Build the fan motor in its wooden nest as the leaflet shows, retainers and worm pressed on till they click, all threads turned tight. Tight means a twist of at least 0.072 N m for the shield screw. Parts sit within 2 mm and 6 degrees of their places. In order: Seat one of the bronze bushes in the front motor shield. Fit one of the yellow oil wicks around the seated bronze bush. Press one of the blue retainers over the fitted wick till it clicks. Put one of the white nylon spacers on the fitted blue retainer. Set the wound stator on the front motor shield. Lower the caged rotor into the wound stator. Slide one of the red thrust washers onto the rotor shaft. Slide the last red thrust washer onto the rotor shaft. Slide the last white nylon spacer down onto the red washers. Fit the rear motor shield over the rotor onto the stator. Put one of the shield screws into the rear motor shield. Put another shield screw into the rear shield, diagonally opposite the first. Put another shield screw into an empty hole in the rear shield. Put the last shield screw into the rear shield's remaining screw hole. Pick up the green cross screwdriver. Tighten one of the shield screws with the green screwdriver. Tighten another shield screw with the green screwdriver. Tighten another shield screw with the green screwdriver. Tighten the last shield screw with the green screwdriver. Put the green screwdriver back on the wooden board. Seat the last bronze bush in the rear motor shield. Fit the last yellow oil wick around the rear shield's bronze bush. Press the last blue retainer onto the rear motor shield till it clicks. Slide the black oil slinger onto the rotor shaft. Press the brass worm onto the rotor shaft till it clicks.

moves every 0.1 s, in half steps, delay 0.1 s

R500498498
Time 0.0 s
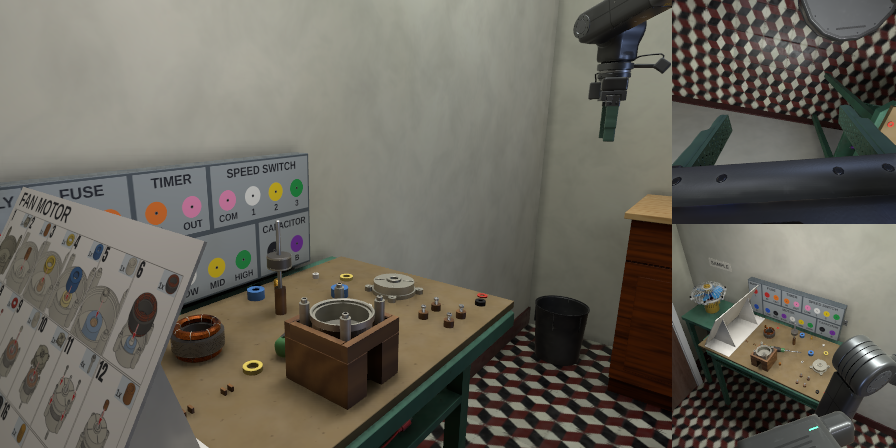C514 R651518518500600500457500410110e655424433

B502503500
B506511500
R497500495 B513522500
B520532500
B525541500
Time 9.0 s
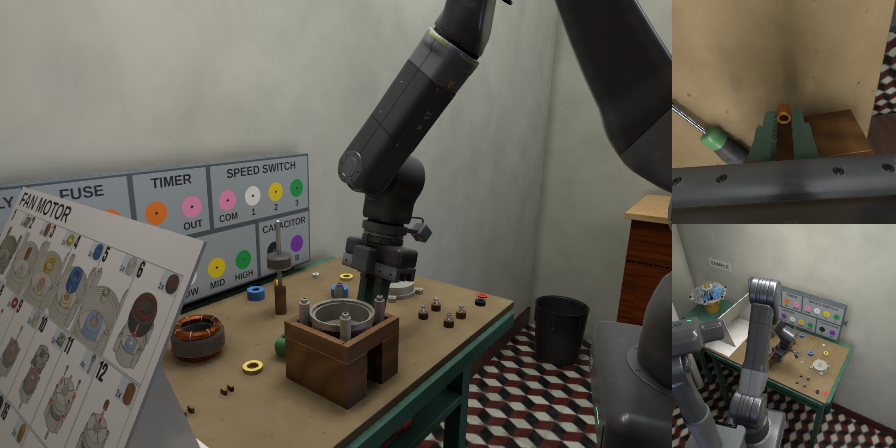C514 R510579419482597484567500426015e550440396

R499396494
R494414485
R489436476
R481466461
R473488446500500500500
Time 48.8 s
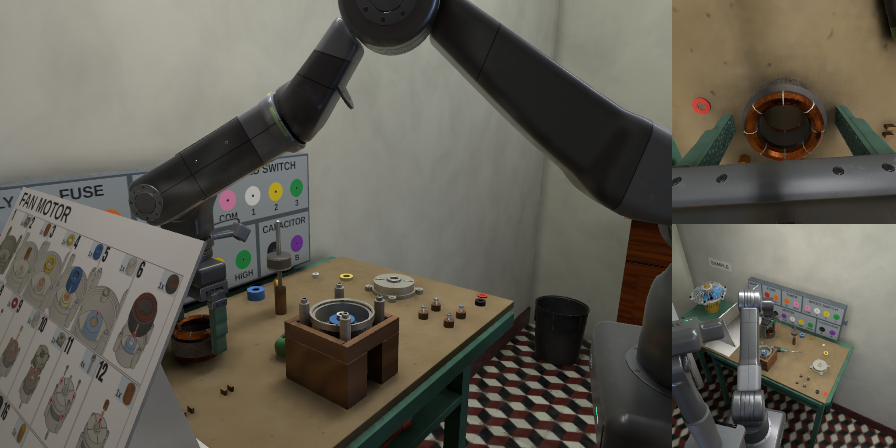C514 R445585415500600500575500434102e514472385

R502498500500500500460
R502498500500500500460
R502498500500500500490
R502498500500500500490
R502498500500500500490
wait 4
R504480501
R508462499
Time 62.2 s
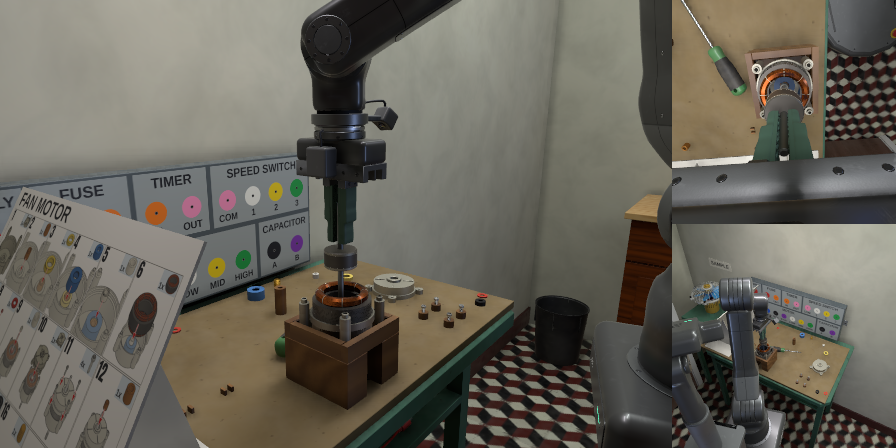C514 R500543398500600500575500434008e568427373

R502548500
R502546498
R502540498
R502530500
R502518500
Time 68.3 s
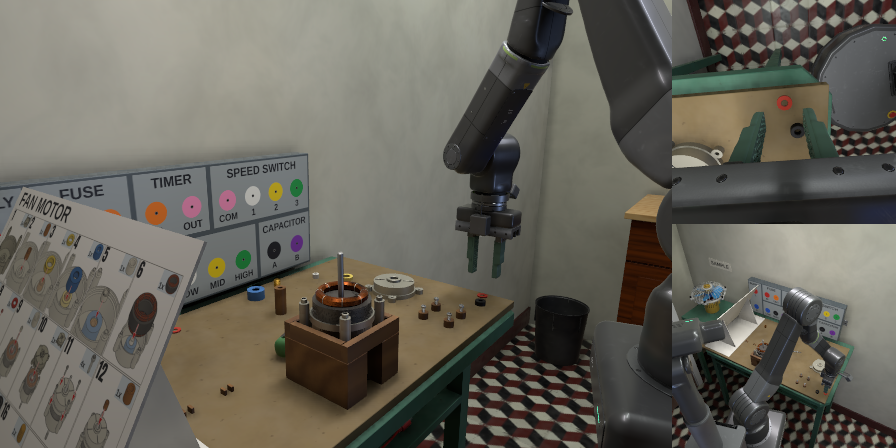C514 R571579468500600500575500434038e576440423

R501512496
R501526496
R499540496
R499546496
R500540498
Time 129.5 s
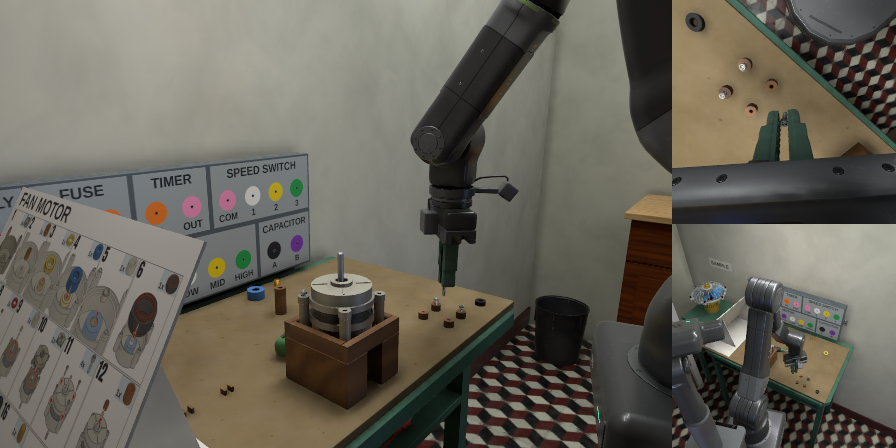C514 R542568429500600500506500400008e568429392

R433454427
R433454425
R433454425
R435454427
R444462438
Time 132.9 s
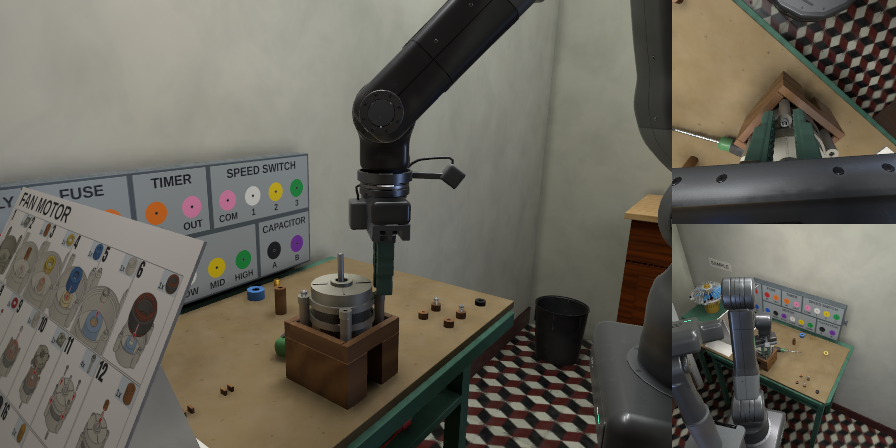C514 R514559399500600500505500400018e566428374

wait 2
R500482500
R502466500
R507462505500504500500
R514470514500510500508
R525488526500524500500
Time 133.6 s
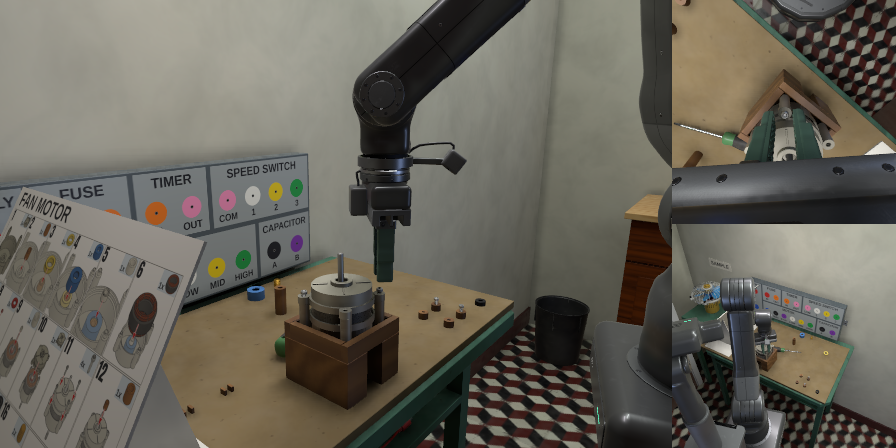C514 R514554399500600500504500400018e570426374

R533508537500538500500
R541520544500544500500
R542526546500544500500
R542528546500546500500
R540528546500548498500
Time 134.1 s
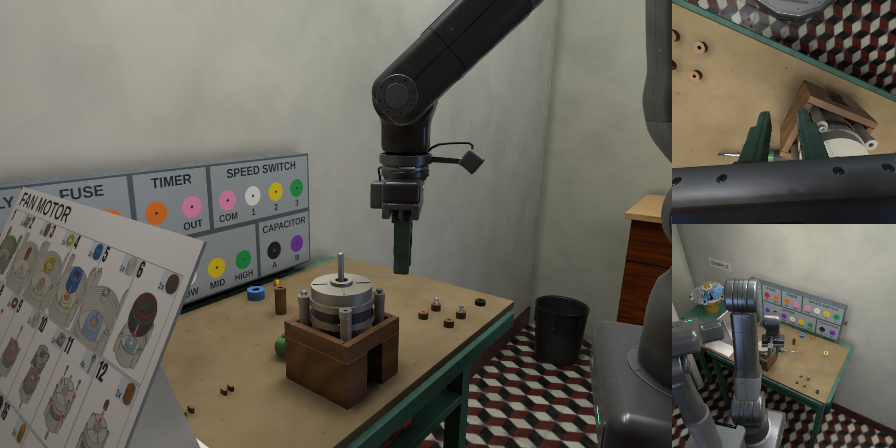C514 R523556409500600500472500404026e572425378

R542530546502550498500
R546532548502550500500
R546532548500550500500
R546532550500550500500
R546534550502550500500
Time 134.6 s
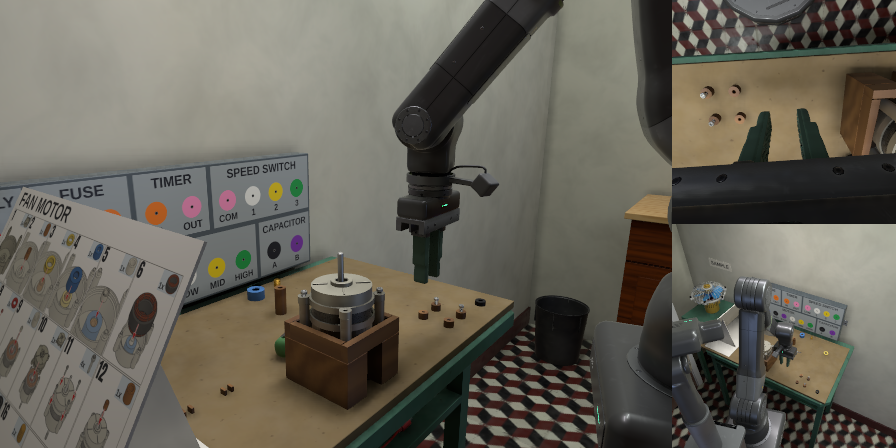C514 R534564422500600500432500426026e569428386

R546532550502550500500
R546532548500550500500
R546532548500550500500
R546532548502550500500
R542530546502548498500
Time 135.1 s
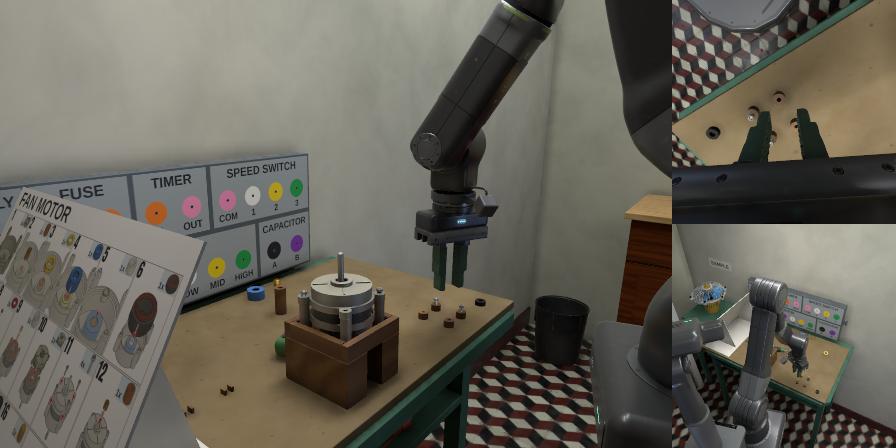C514 R546573436500600499406500465026e566432399

R534524535500538498500
R523516523500524500500
R513506512502512500500
hold
hold
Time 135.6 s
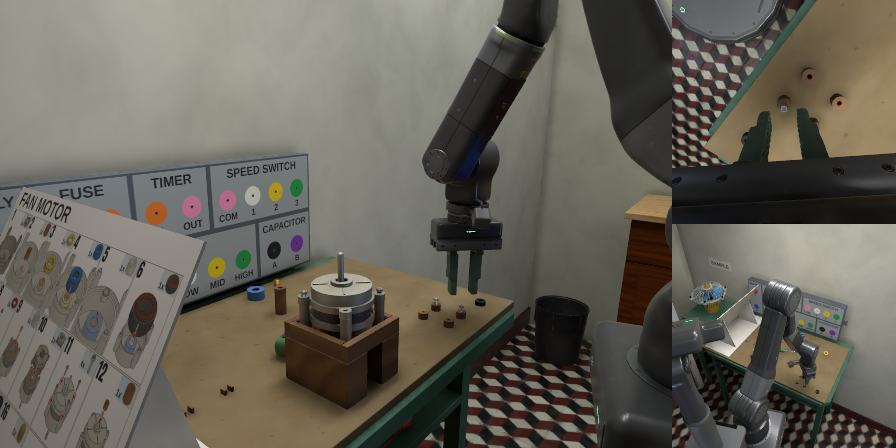C514 R554579444500600500400500494026e566436408

hold
hold
hold
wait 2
R500514500
R500528500
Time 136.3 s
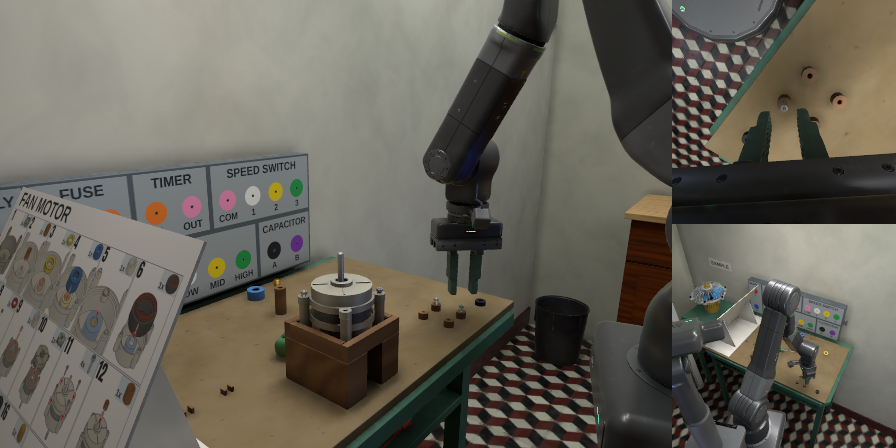C514 R554579444500600500400500494026e566436408

R500532502
R500526500
R500516498
hold
hold
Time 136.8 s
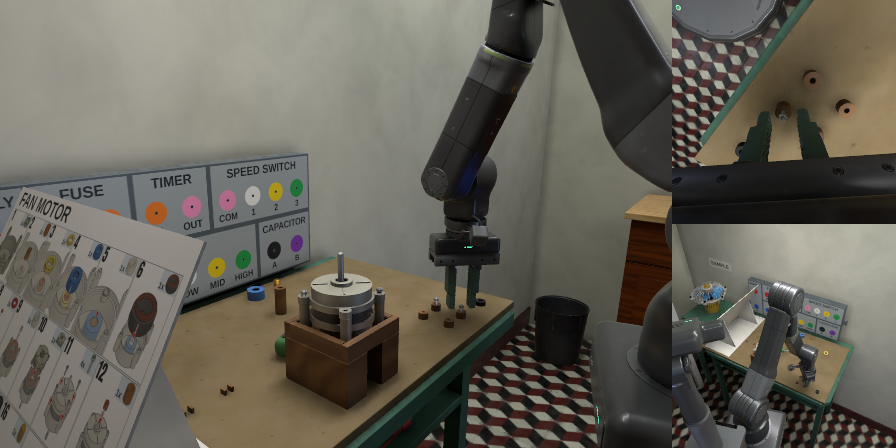C514 R554586445500600500400500494026e561440413

R502498498498500500474
hold
hold
hold
hold
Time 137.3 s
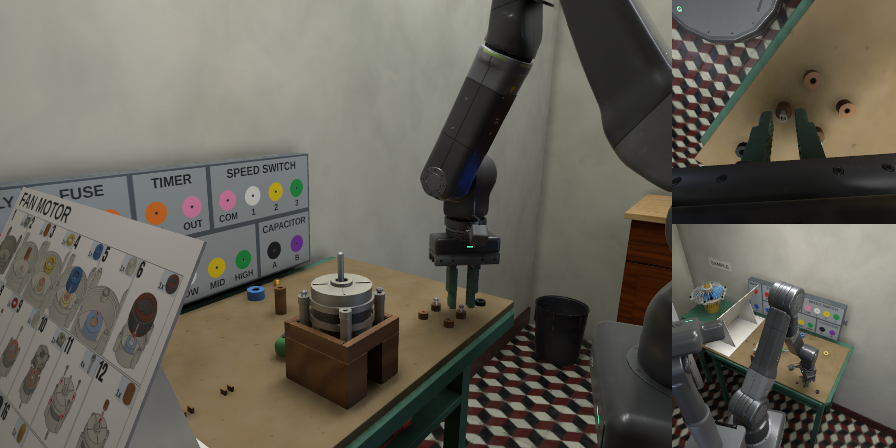C514 R554586445501600499400501494011e561440413

hold
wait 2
R500484498
R500464498
R499444496
R491432493
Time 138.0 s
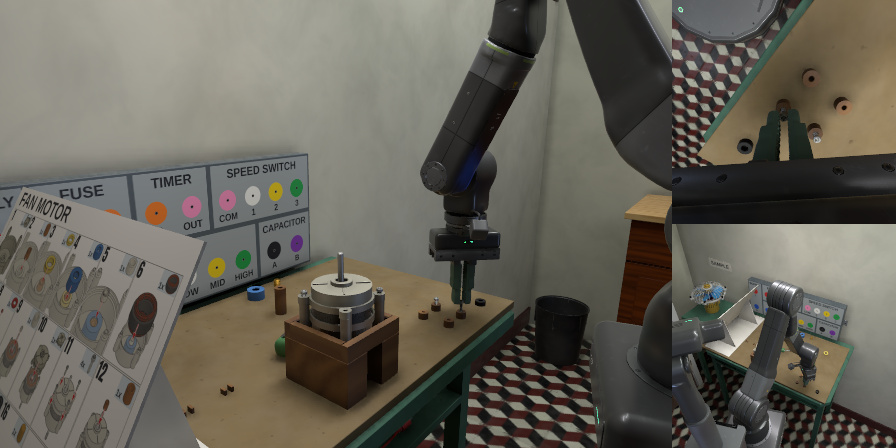C514 R554582445501600499400500494008e563438411

R472436480
R452448467
R433458459
R422460451500500502500
R418460449
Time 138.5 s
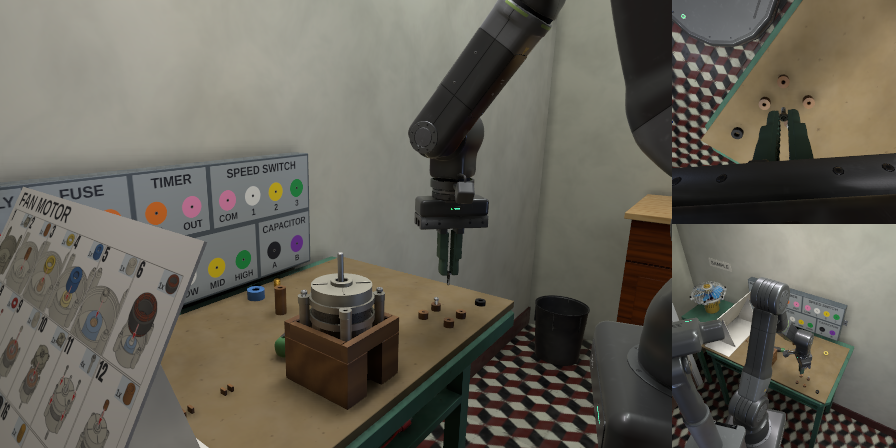C514 R544567439501600500400501494008e569430397

R418458449
R418458449
R418458449
R418458449
R418460449
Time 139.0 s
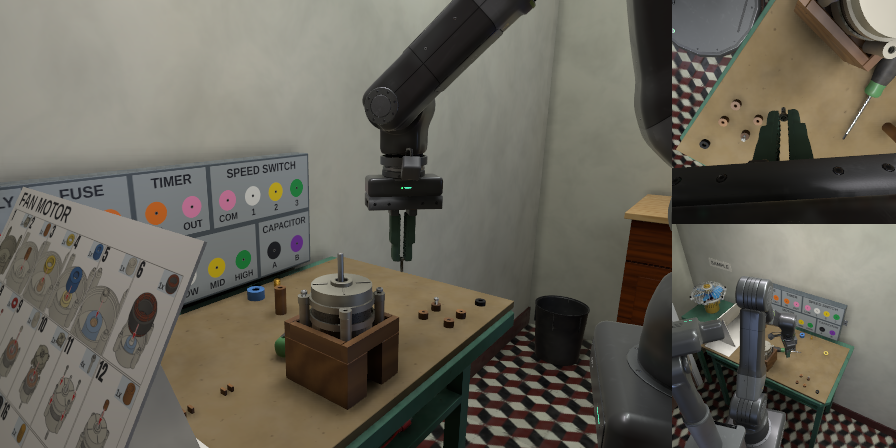C514 R522556425500600500400500494008e568428385

R422462451500500500500
R429466456
R446482465
R463502475500500502500
R481520487
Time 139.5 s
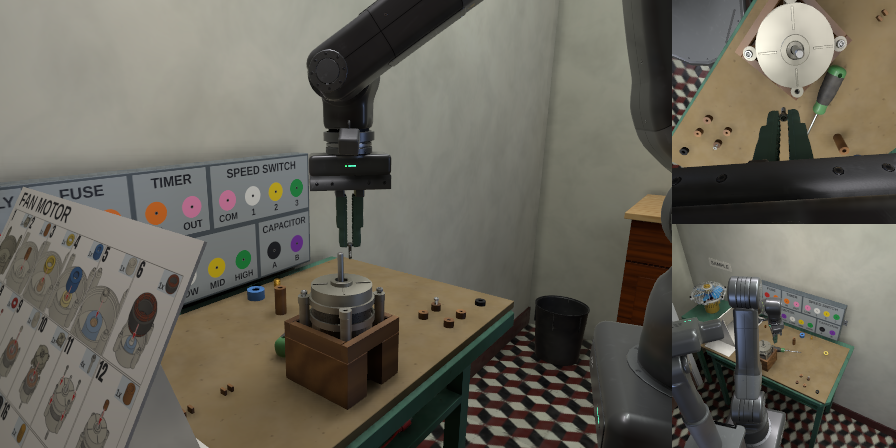C514 R502547413501600500400501494008e564429379

R493526495
R500516500
hold
hold
hold
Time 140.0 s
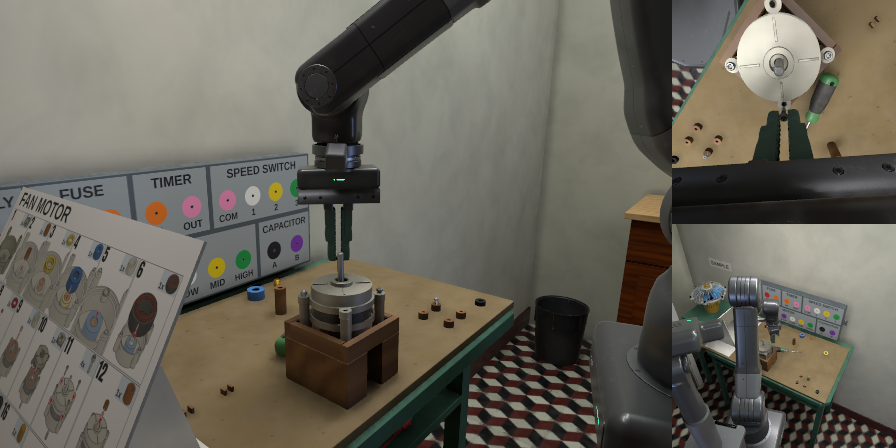C514 R499552411500600500400500494008e560431379

R502500500
hold
hold
R504500501
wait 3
R500506498
R498514498500498500500
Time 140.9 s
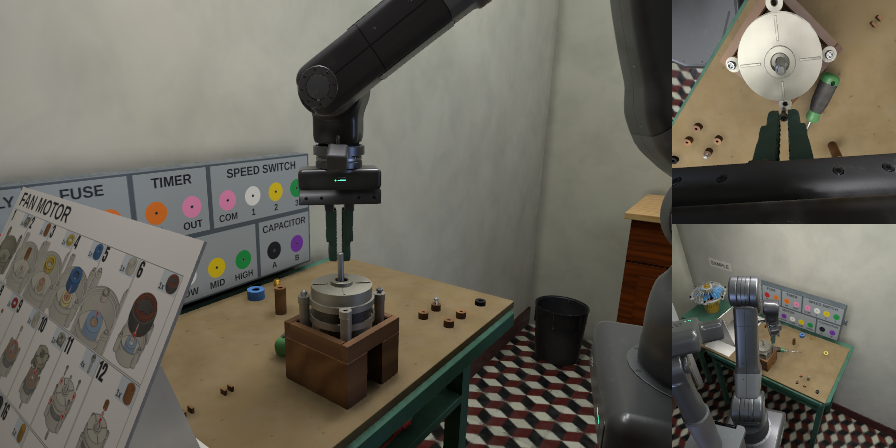C514 R499552411500600500400500494008e560431379

R498516500
R500512500
R502512500
R502510498
R502506500
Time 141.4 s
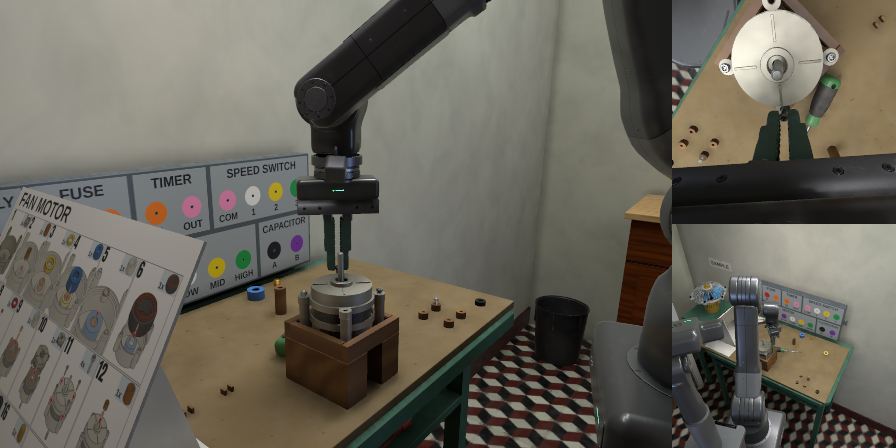C514 R499556411500600500400500493008e557432380

hold
hold
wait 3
R502496498
hold
hold
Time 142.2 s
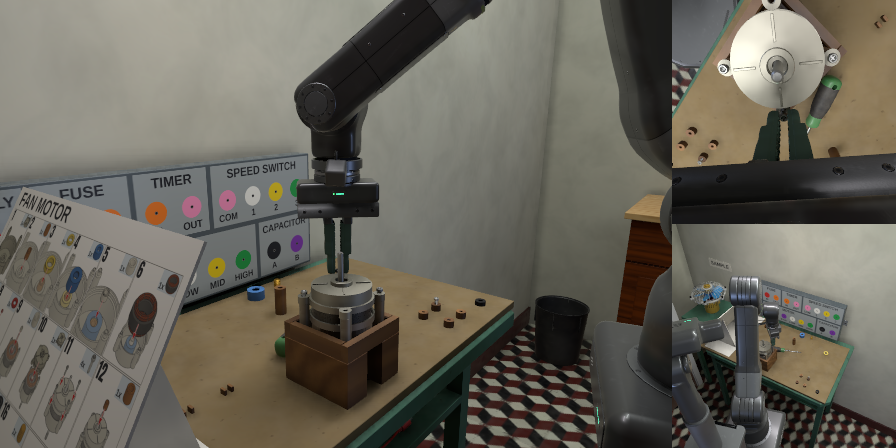C514 R499556411500600500400500493008e556432380

hold
R502508500
R502516500500500500510
R502512500
hold
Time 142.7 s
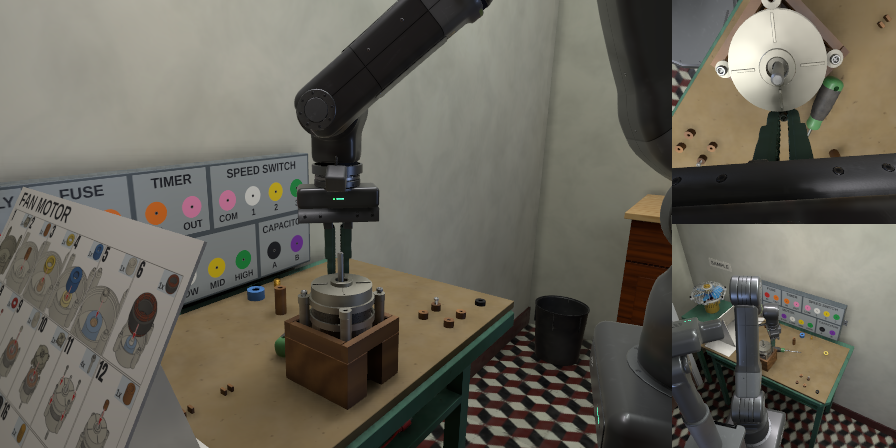C514 R499559411500600500400500493010e555433380

hold
hold
hold
R502484500
R502468500
R509462505
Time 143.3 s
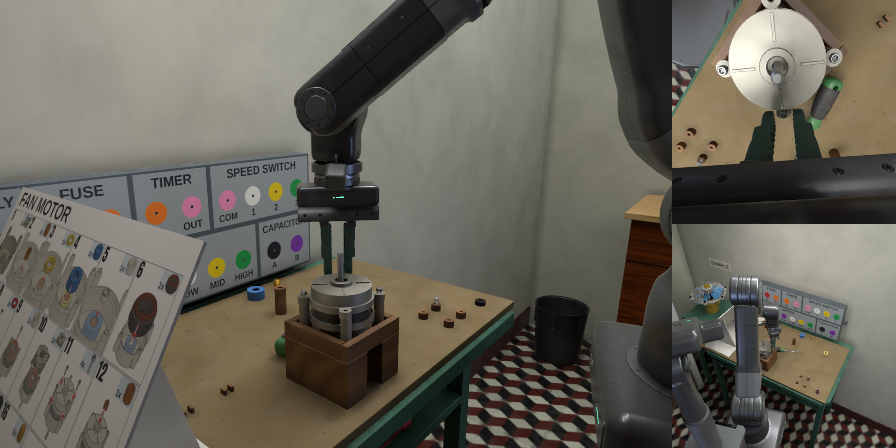C514 R499557411500600500400500493018e556433380

R520470515500500500508
R535490529
R549512541
R560530552
R567540559
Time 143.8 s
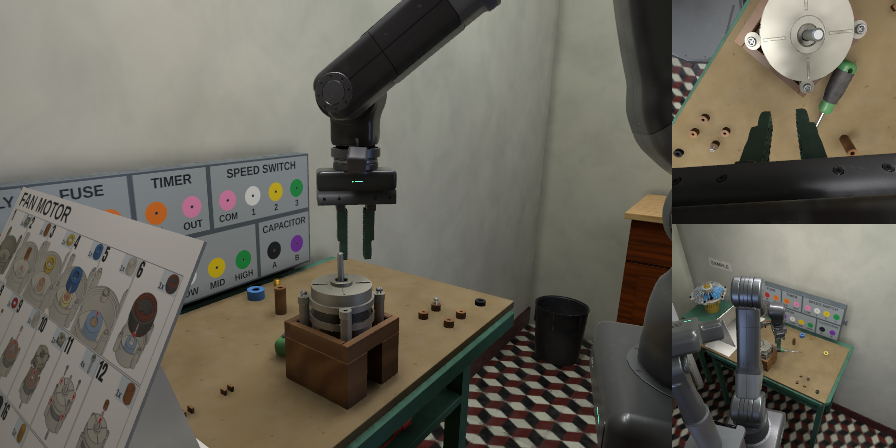C514 R507554419500600500400500493026e562430382

R570544562
R570544562
R570544562
R571544560
R571544560
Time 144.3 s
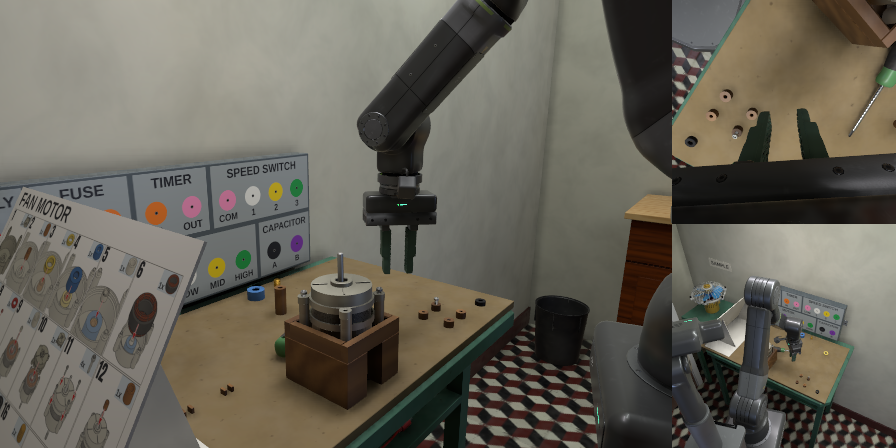C514 R525566435500600500400500493026e561432393

R571544560
R565540557
R558536550
R542526536
R527516522
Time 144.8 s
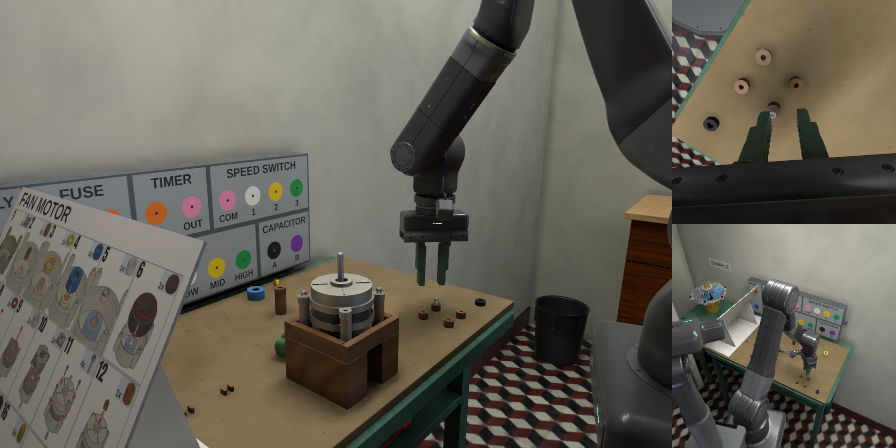C514 R542577450500600500400500494026e561437408

R513506508
hold
R500498498
hold
R500500498
R501512494
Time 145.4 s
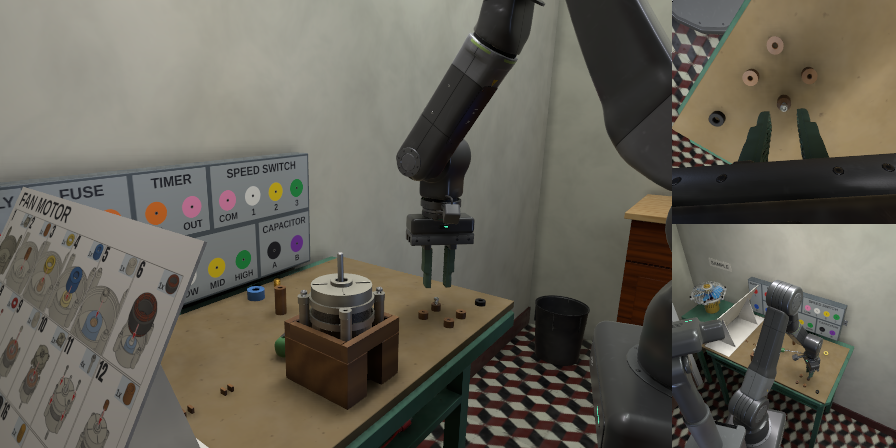C514 R544579452500600500400500493026e562439411

R501526492500498500500
R501530492
R503528496
R502516498
hold
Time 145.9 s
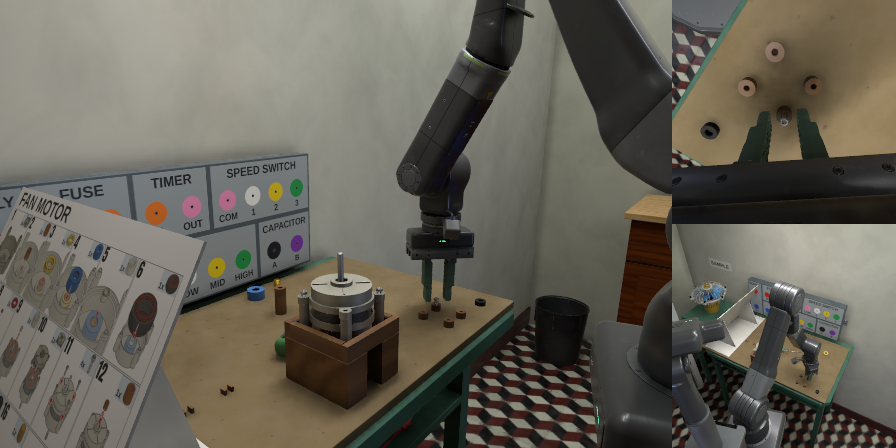C514 R545585451500600500400500493026e558442415

hold
R500498498502500500474
hold
R502498498500500500500
hold
hold
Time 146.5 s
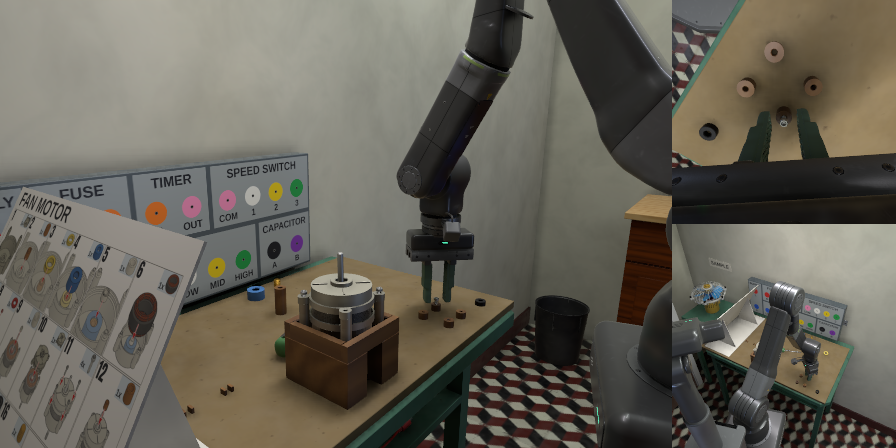C514 R544585451500600500400500493026e558443415

R500500498
hold
hold
R500482498
R500462498
R499440494
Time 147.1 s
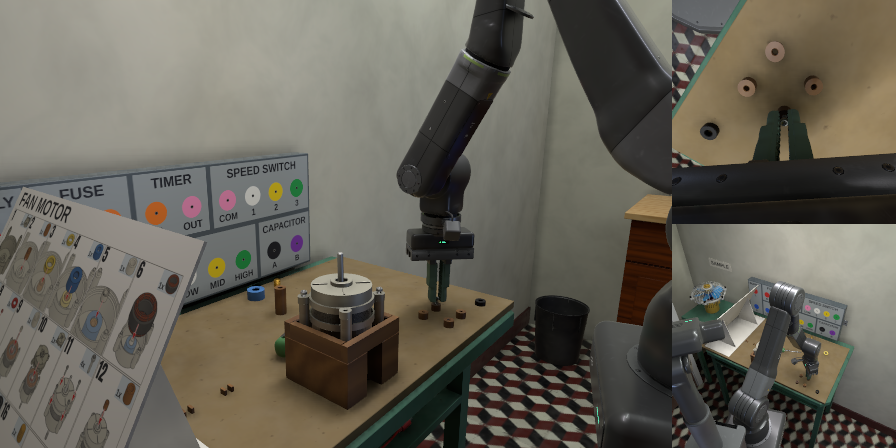C514 R544584451500600500400500493008e558442414

R494428485
R479432463
R465444443
R453452425
R448452418
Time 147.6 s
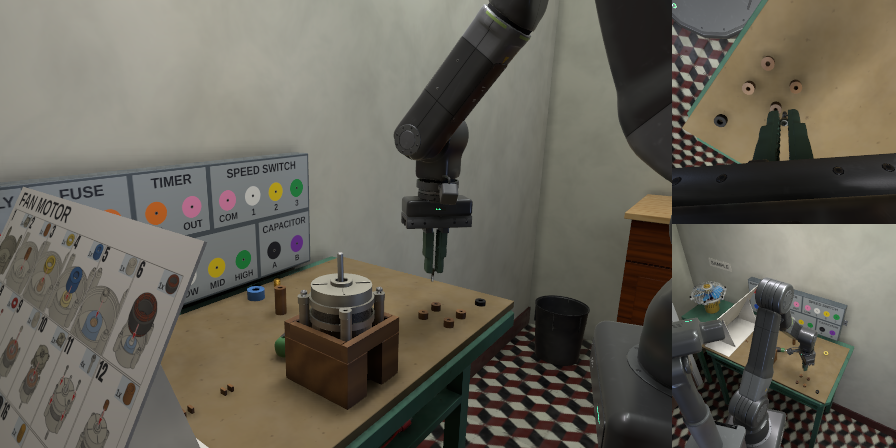C514 R540568444500600501400500493008e566432400

R447452414
R447452414
R447452414
R445452416
R445452416
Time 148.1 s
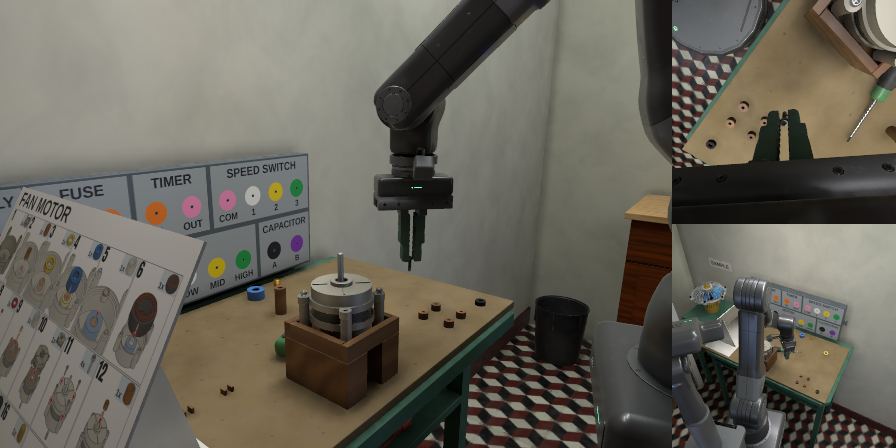C514 R526555422500600501400500493008e571426383

R447454416
R448456418
R451460425
R456472436
R463486445
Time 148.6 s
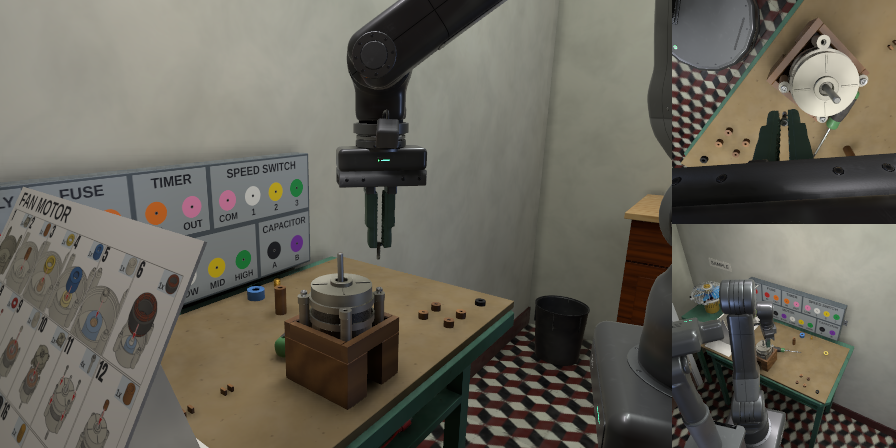C514 R512544400500600501400500493008e576424373

R465496445
R465504445
R472524456
R482542471
R492546485
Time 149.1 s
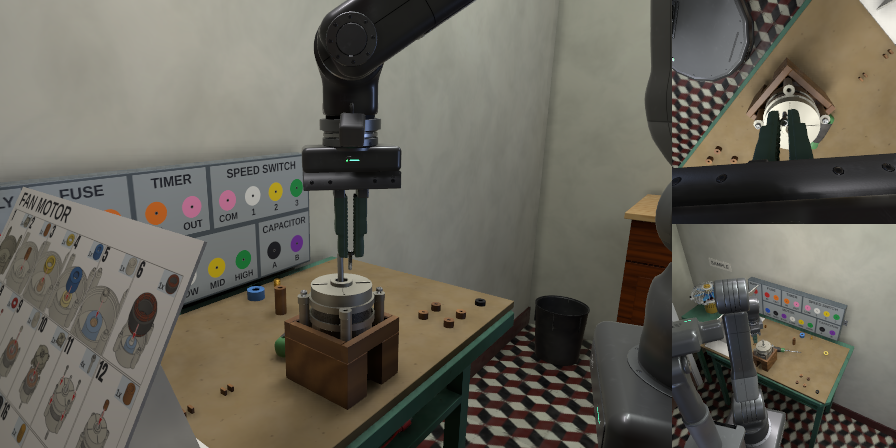C514 R502544386500600501400500493008e571426369

R499538494
R502520500
hold
hold
R502500500
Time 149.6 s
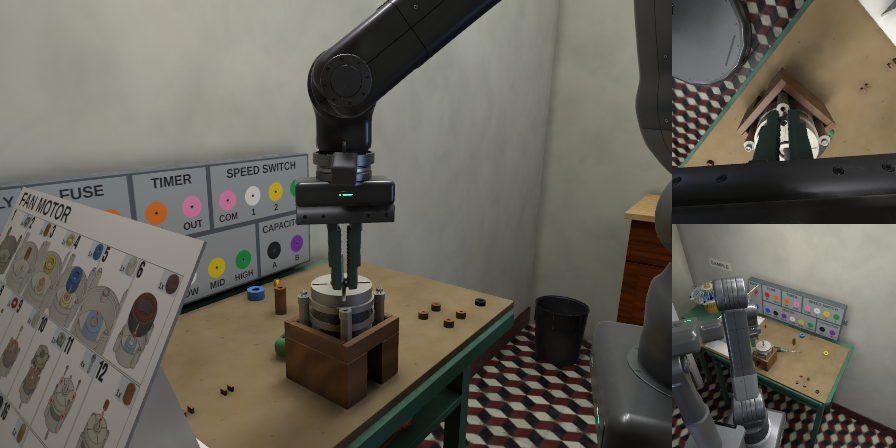C514 R501552384500600500400500493008e564428368

hold
R504506501
R506512501
R504516501
R502514502
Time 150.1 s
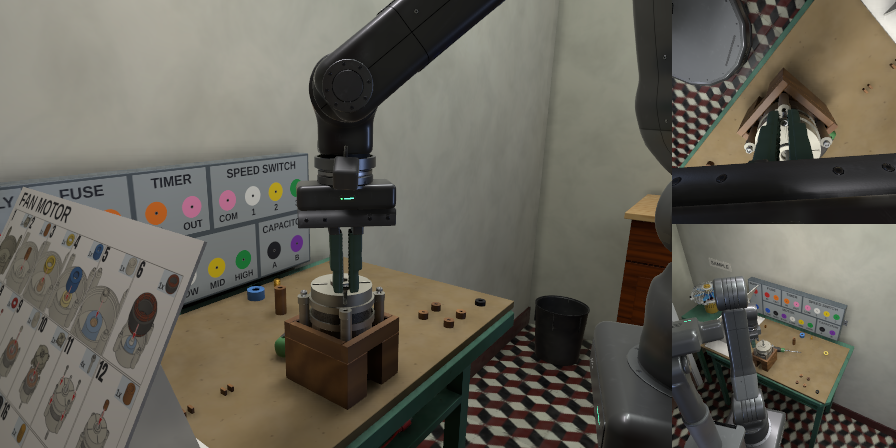C514 R501553384500600500400500493008e563428368

R502512502
R502512500
hold
hold
hold
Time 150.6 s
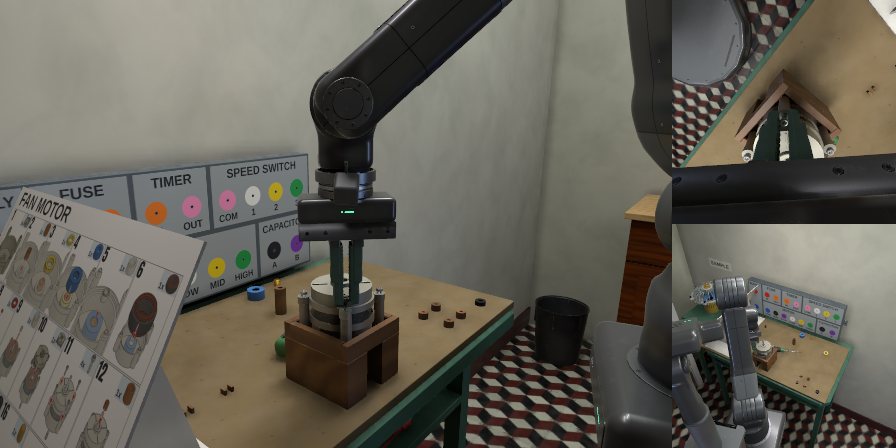C514 R501557384500600500400500493008e561429368

R502508500
R502514500500500500510
R502512500
hold
hold
